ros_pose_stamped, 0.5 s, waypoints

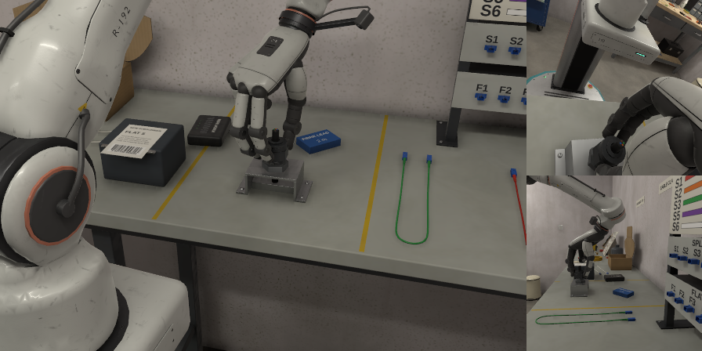R 549 -93 946, -5 -7 -100, -88 47 1, 36, tips 21 38 176, 34 95 178, 9 96 178, -14 61 80, -31 59 72. Camera -302 -378 1418, 81 29 -51, 34 -94 0
pose: {position: {x: 0.5488, y: -0.0934, z: 0.9462}, orientation: {x: 0.512, y: -0.858, z: 0.019, w: 0.038}}
gripper: {position: 0.0360}
thumb: {thumb_x: 0.0209, thumb_y: 0.0383, thumb_z: 0.1763}
index: {index_x: 0.0341, index_y: 0.0951, index_z: 0.1781}
middle: {middle_x: 0.0092, middle_y: 0.0961, middle_z: 0.1775}
ring: {ring_x: -0.0141, ring_y: 0.0605, ring_z: 0.0795}
little: {little_x: -0.0310, little_y: 0.0594, little_z: 0.0721}

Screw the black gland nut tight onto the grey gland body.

pose: {position: {x: 0.5494, y: -0.0938, z: 0.9447}, orientation: {x: 0.498, y: -0.867, z: 0.016, w: 0.034}}
gripper: {position: 0.0483}
thumb: {thumb_x: 0.0208, thumb_y: 0.0324, thumb_z: 0.1762}
index: {index_x: 0.0343, index_y: 0.1014, index_z: 0.1781}
middle: {middle_x: 0.0092, middle_y: 0.1016, middle_z: 0.1777}
ring: {ring_x: -0.0141, ring_y: 0.0565, ring_z: 0.0835}
little: {little_x: -0.0310, little_y: 0.0584, little_z: 0.0741}
